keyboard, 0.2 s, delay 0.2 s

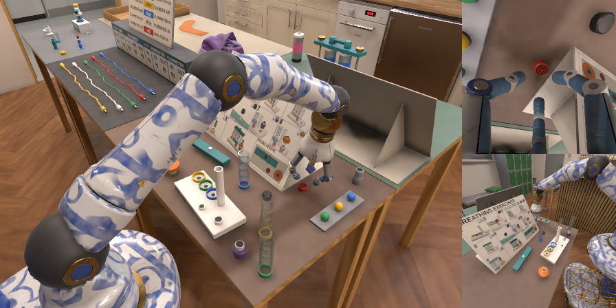R 197 604 675, -8 99 14, -61 -16 78, 44, tips 0 -30 146, 26 15 147, -26 15 147. Base. Camera 658, -2 61 79, 100 3 0

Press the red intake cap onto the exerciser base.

-
